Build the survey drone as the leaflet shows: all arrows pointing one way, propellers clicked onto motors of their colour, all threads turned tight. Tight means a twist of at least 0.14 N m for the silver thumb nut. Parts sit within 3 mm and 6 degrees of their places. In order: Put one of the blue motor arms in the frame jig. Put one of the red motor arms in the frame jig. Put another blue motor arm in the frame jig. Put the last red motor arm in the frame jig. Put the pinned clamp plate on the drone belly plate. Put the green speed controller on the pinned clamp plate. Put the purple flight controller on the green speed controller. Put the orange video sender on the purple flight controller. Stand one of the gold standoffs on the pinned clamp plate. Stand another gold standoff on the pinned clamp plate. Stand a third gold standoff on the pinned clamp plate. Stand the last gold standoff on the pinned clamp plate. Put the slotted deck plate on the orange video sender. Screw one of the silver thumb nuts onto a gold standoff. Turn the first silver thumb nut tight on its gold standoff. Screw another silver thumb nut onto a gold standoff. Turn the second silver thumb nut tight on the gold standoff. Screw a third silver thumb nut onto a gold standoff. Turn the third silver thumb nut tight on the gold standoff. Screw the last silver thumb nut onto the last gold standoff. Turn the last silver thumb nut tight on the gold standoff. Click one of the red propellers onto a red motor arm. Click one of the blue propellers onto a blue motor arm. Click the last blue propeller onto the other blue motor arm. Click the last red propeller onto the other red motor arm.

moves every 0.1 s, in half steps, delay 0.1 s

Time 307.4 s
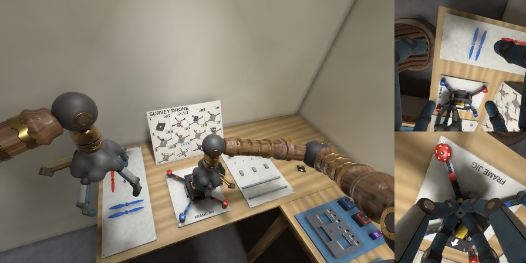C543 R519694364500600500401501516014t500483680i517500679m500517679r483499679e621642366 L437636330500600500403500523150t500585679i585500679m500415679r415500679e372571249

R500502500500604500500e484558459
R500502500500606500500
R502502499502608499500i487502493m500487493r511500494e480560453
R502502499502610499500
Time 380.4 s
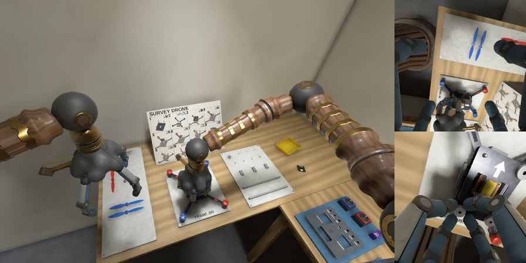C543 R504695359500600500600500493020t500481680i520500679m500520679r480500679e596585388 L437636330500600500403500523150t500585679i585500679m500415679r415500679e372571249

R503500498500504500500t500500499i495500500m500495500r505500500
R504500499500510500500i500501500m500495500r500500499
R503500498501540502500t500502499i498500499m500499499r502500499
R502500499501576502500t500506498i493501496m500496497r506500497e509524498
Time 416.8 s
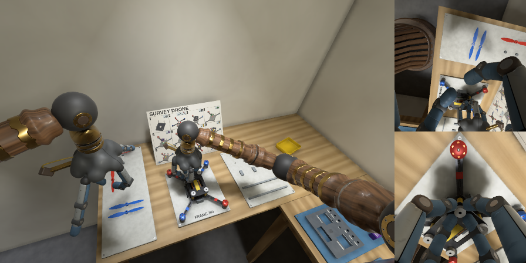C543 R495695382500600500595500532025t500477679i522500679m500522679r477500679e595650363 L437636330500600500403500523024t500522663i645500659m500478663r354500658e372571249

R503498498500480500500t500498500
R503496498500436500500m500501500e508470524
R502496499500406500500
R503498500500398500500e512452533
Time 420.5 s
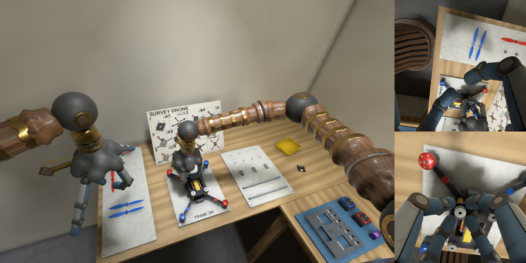C543 R496695382500600500597500474030t500475679i525500678m500525679r475500679e596595387 L437636330500600500403500523024t500522663i645500659m500478663r354500658e372571249

R503498498500496500500t500506500i496500500m500496500r505500500
R503498498500494500500
Rt500506500i496500500m500496500r505500500
Rt500506500i495500500m500495500r505500500
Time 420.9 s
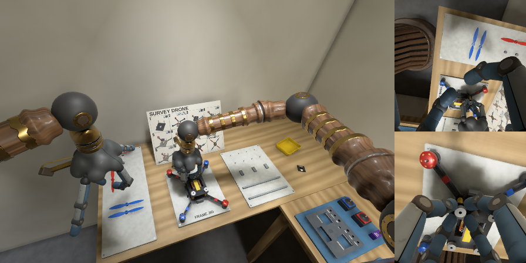C543 R496695382500600499597500477022t500481679i522500679m500522679r479500679e596595387 L437636330500600500403500523024t500522663i645500659m500478663r354500658e372571249

R502498499500502500500t500501499m500495500r505500500
R503498498500504500500t500500499i495500500m500495500r505500500
R503500498t500503499i499500499m500498499r502500499
R502500499501510502500t500508498i494501497m500495497r506500497
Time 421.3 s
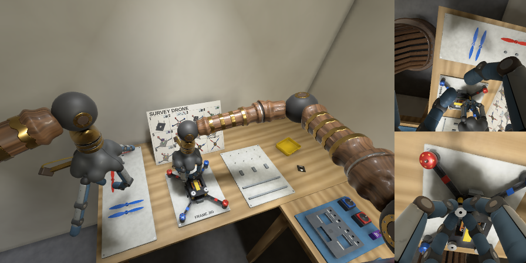C543 R496694382500600499597500475018t500481679i519499680m500519680r482500680e596595387 L437636330500600500403500523024t500522663i645500659m500478663r354500658e372571249

R502500499500542500500t500511496i490501494m500491494r510500494e497504500
R504500499500578500500t500510495i488500493m500488493r512500493
R504500499500594500500m499488493
R503500498500596500500i489501494r511499494e502522496
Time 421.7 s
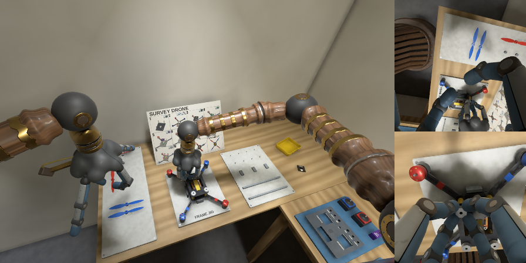C543 R495695382500600500573500432015t500484679i518499678m501518678r484501678e597598386 L437636330500600500403500523024t500522663i645500659m500478663r354500658e372571249

R503498498500596500500i489502494m498489494r510498494
R503498498500596500500
R503500498500596500500e499522496
R503500498500596500500
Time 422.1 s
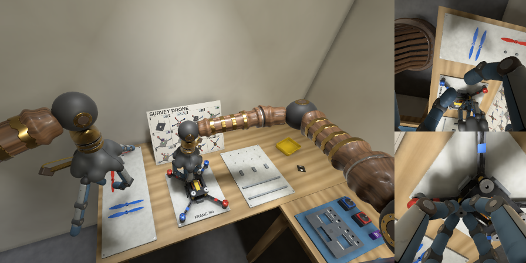C543 R496695382500600500508500400015t500484679i518499678m501518678r484501678e598603386 L437636330500600500403500523024t500522663i645500659m500478663r354500658e372571249

R502498496500596500500
R502498496499598498500i489503495m497489495r510497495e498526494
R502500496500598500500
R502498496500596500500
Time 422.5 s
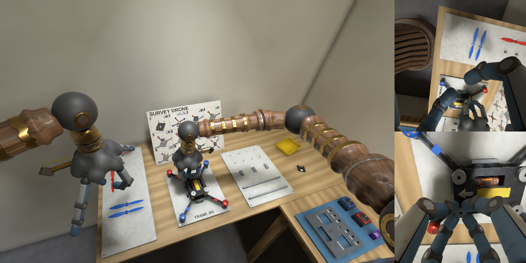C543 R496695382500600500438500422015t500484679i518499678m500518678r483500678e599609384 L437636330500600500403500523024t500522663i645500659m500478663r354500658e372571249

R500498497500596500500e498530491
R500500497500596500500
R500500497500596500500e497530490
R502500499500596500500
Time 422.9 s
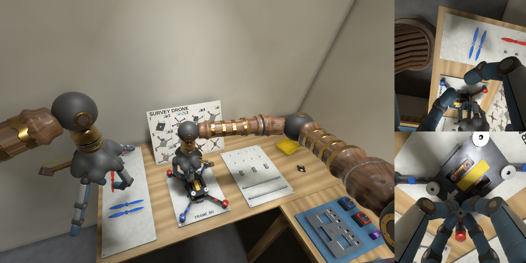C543 R496695382500600500401500484015t500484679i518500678m500518678r483499679e600615382 L437636330500600500403500523024t500522663i645500659m500478663r354500658e372571249

R502500499500596500500
R502500499501596502500e498534487
R502500499501596502500
R502500499500596500500e496536485
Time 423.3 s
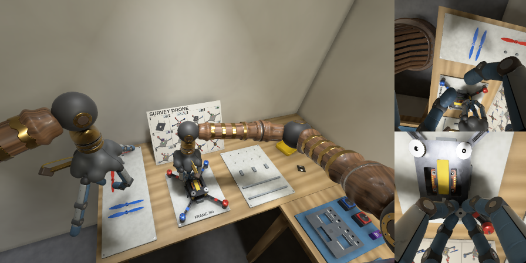C543 R496695382500600500416500555015t500484679i518500678m500518678r483499679e600623379 L437636330500600500403500523024t500522663i645500659m500478663r354500658e372571249

R500500500500596500500
R500500500500596500500e494538482
R502500499501598502500
R502500499501600502500e493542478
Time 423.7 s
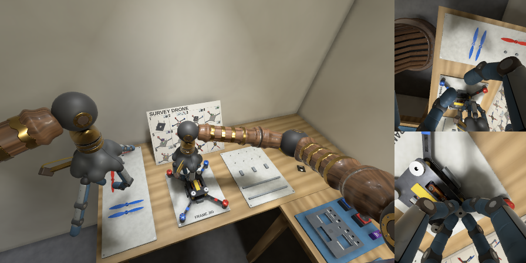C543 R496695382500600500475500597015t500484679i518500678m499518679r483499679e599632375 L437636330500600500403500523024t500522663i645500659m500478663r354500658e372571249

R502500499500602500500
R502500499500602500500e489542476
R502500499502600499500
R502500499502600499500t500509495i490501495m499489494r511499494e487540472
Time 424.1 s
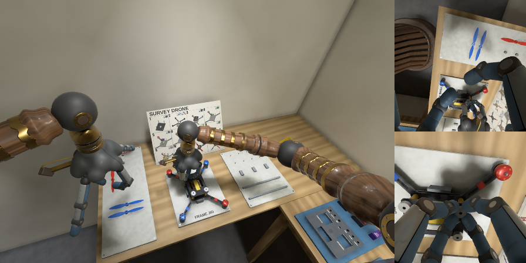C543 R495695382500600499551500586015t500484679i518500678m499518679r483499679e597641369 L437636330500600500403500523024t500522663i645500659m500478663r354500658e372571249

R502500499501602502500
R503500498503604500500i491501495m499490494r510499494e484542469
R504498499502574499500t500504498i496500498m500495498r505499498
R503496500500530500500t500499500i500501500m499500500r499500500
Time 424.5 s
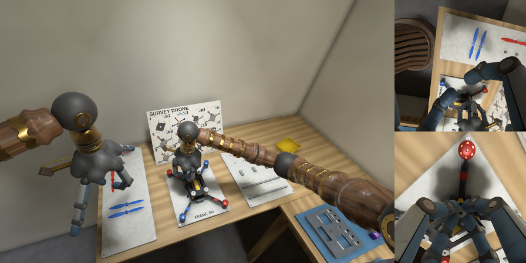C543 R495695382500600500594500533015t500484679i518500678m500518678r483500678e595650363 L437636330500600500403500523024t500522663i645500659m500478663r354500658e372571249

Rt500499500i501500500m499501500
Rt500498500i502501500m499502500r498499500
Rt500498500i502500500m500502500r498499500
Rt500496500i504500500m500504500r496499500
Rt500493500i505500500m500505500r494500500
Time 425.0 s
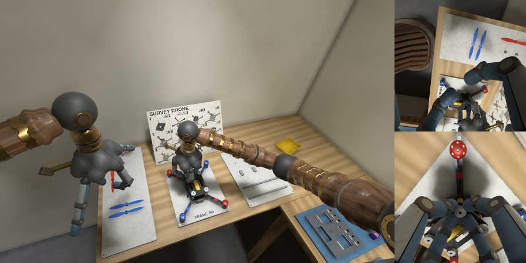C543 R496695382500600500595500531021t500481680i520500679m499521679r480499679e595650363 L437636330500600500403500523024t500522663i645500659m500478663r354500658e372571249

Rt500495499i504500500m501503500r496501500
R503498498500496500500
R503498498500464500500
R502496499500422500500m500501500e509462528
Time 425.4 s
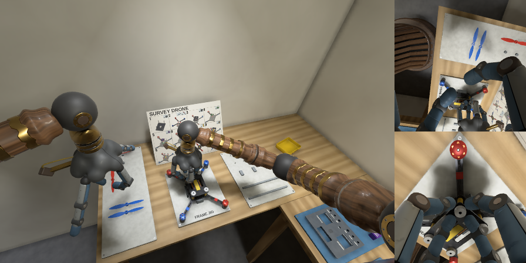C543 R496695382500600500593500536030t500475679i524500679m500524679r476500679e595649364 L437636330500600500403500523024t500522663i645500659m500478663r354500658e372571249

R502496499500400500500
R504498499500398500500e511454532
R503498498500398500500
R502496499498398501500e507454530
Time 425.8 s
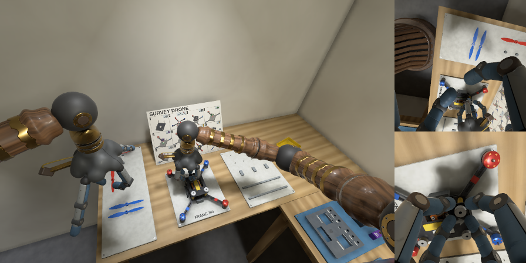C543 R496694382501600501545499589030t500475679i525500679m500525679r476500679e598639371 L437636330500600500403500523024t500522663i645500659m500478663r354500658e372571249

R502498499498400501500
R503498500498400501500e505456524
R504498499500400500500
R504498499500404500500e500460520
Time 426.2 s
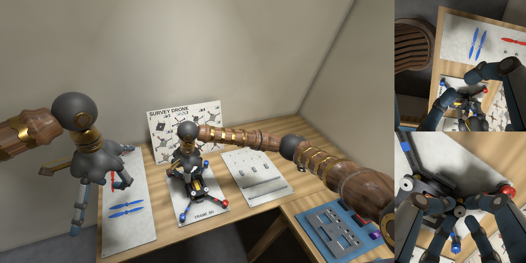C543 R495694382500600500469500595030t500475679i525500679m500525679r476500679e600629376 L437636330500600500403500523024t500522663i645500659m500478663r354500658e372571249

R503500498498404501500
R503498500500404500500e498462517
R502498499500404500500
R502498499500404500500e494464515
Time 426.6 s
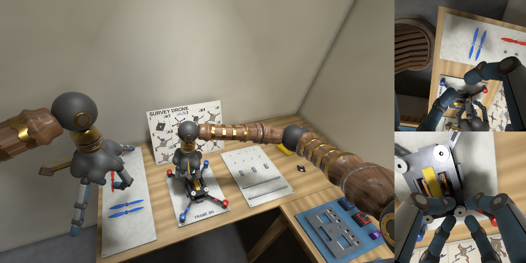C543 R496694382500600501413500549030t500475679i525500679m500525679r476500679e600621380 L437636330500600500403500523024t500522663i645500659m500478663r354500658e372571249

R502498499500404500500
R502496499500404500500e494466512
R503498498500404500500
R504498499500404500500e493468510
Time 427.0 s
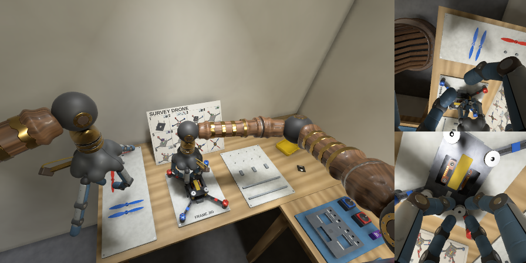C543 R495694382500600501403500477030t500475679i525500679m500525679r476500679e600613383 L437636330500600500403500523024t500522663i645500659m500478663r354500658e372571249

R503500498499404498500
R502496499500404500500
R502498499498404501500e493472508
R504498499500404500500
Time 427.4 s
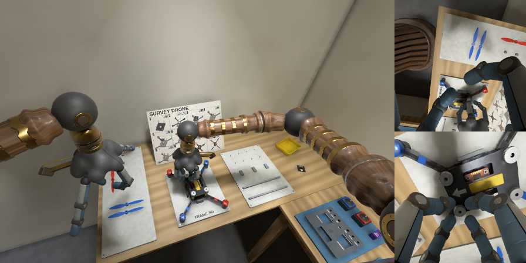C543 R496694382500600500444500417030t500475679i525500679m500525679r476500679e599607385 L437636330500600500403500523024t500522663i645500659m500478663r354500658e372571249

R502498499500404500500
R502498499500404500500e492476506
R502498499500404500500
R503498498500404500500
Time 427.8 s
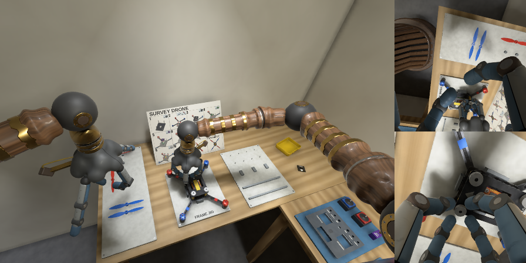C543 R495694382500600500514500401030t500475679i525500679m500525679r476500679e597601386 L437636330500600500403500523024t500522663i645500659m500478663r354500658e372571249

R503498498498404501500e495480504
R504498499498404501500
R503500500500406500500e492480503
R502500499500408500500
